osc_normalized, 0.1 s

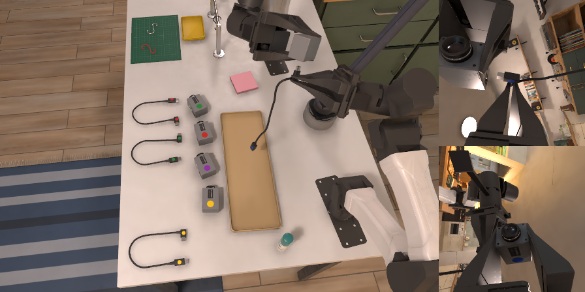R 148 52 382, -41 86 32, -31 -46 84, 45. L 195 105 357, 92 -37 10, 29 51 -81, 6. Camera 453 488 859, -12 -47 -87, -97 24 1

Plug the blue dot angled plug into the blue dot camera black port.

[0.000, 0.000, 0.000, 0.000, 0.000, 0.000, 0.09, 0.000, 0.001, 0.006, -0.006, -0.001, 0.001, 1.00]
